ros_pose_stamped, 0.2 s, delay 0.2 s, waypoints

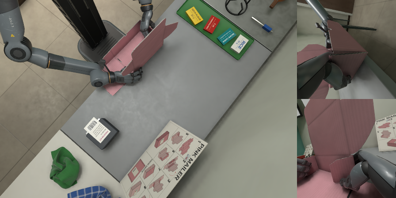R 527 -105 29, 7 84 -54, 94 13 32, 28, tips 17 24 124, 25 68 125, 6 68 125, -13 56 117. L 478 101 39, 73 11 -68, -9 99 7, 12, tips 18 -37 121, 25 -65 123, 6 -65 123, -14 -66 121. Base. Camera 767 -300 1011, -8 11 -99, 77 64 1
right_pose: {position: {x: 0.5267, y: -0.1054, z: 0.0291}, orientation: {x: -0.517, y: -0.708, z: -0.410, w: 0.252}}
right_gripper: {position: 0.0276}
right_thumb: {thumb_x: 0.0168, thumb_y: 0.0242, thumb_z: 0.1237}
right_index: {index_x: 0.0254, index_y: 0.0683, index_z: 0.1251}
right_middle: {middle_x: 0.0056, middle_y: 0.0683, middle_z: 0.1245}
right_ring: {ring_x: -0.0134, ring_y: 0.0559, ring_z: 0.1173}
left_pose: {position: {x: 0.4780, y: 0.1011, z: 0.0386}, orientation: {x: -0.027, y: 0.916, z: 0.049, w: 0.397}}
left_gripper: {position: 0.0122}
left_thumb: {thumb_x: 0.0180, thumb_y: -0.0366, thumb_z: 0.1208}
left_index: {index_x: 0.0252, index_y: -0.0653, index_z: 0.1230}
left_middle: {middle_x: 0.0056, middle_y: -0.0653, middle_z: 0.1233}
left_ring: {ring_x: -0.0142, ring_y: -0.0657, ring_z: 0.1212}
base: {forward: 0.0000, left: 0.0000, turn_left: 0.000}

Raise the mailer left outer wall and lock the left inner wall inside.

right_pose: {position: {x: 0.5275, y: -0.1061, z: 0.0141}, orientation: {x: -0.527, y: -0.702, z: -0.403, w: 0.259}}
right_gripper: {position: 0.0255}
right_thumb: {thumb_x: 0.0172, thumb_y: 0.0258, thumb_z: 0.1237}
right_index: {index_x: 0.0254, index_y: 0.0664, index_z: 0.1246}
right_middle: {middle_x: 0.0056, middle_y: 0.0686, middle_z: 0.1236}
right_ring: {ring_x: -0.0137, ring_y: 0.0628, ring_z: 0.1213}
left_pose: {position: {x: 0.4811, y: 0.1037, z: 0.0366}, orientation: {x: -0.024, y: 0.917, z: 0.053, w: 0.396}}
left_gripper: {position: 0.0000}
left_thumb: {thumb_x: 0.0189, thumb_y: -0.0473, thumb_z: 0.1174}
left_index: {index_x: 0.0249, index_y: -0.0570, index_z: 0.1211}
left_middle: {middle_x: 0.0056, middle_y: -0.0567, middle_z: 0.1209}
left_ring: {ring_x: -0.0142, ring_y: -0.0621, ring_z: 0.1212}
base: {forward: 0.0005, left: 0.0000, turn_left: 0.000}
